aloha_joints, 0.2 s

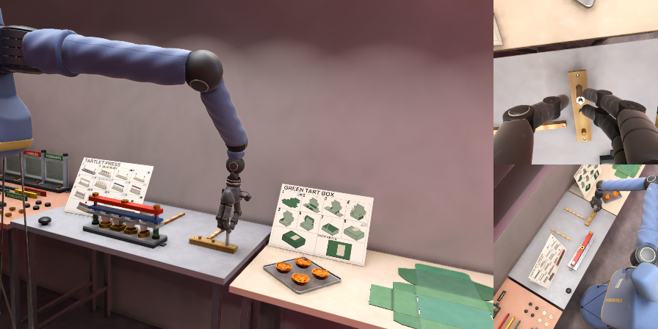R joints 88 87 -123 88 -55 3 -69, 489 -825 904, 1 3 -100, -94 33 0, 21, tips 0 -23 177, 15 21 178, -15 21 178. Torso joints 924. Base. Camera -900 -1172 1419, 96 20 -17, 22 -97 7
[1.544, 1.516, -2.143, 1.537, -0.961, 0.045, -1.205, 0.14, 0.000, -0.023, 0.177, 0.015, 0.021, 0.178, -0.015, 0.021, 0.178, 0.924, 0.000, 0.000, 0.000]

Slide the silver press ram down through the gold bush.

[1.517, 1.504, -2.151, 1.527, -0.923, 0.047, -1.199, 0.14, 0.000, -0.023, 0.177, 0.015, 0.021, 0.178, -0.015, 0.021, 0.177, 0.924, 0.000, 0.000, 0.000]
